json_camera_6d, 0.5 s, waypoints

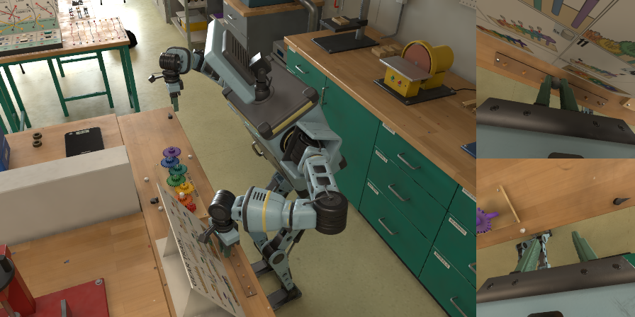R -284 -240 1821, 0 79 61, -30 -58 76, 60. L -43 302 1325, 2 79 62, -55 -51 66, 17. Base. Camera 1131, -1 -79 -62
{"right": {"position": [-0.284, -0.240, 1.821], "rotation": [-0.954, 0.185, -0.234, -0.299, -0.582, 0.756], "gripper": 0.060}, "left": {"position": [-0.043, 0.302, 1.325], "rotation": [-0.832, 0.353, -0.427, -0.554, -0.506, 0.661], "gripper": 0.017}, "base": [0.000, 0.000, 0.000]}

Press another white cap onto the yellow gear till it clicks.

{"right": {"position": [-0.284, -0.240, 1.821], "rotation": [-0.954, 0.185, -0.234, -0.299, -0.582, 0.756], "gripper": 0.060}, "left": {"position": [-0.135, 0.176, 1.455], "rotation": [-0.891, 0.291, -0.349, -0.454, -0.543, 0.706], "gripper": 0.008}, "base": [0.000, 0.000, 0.000]}
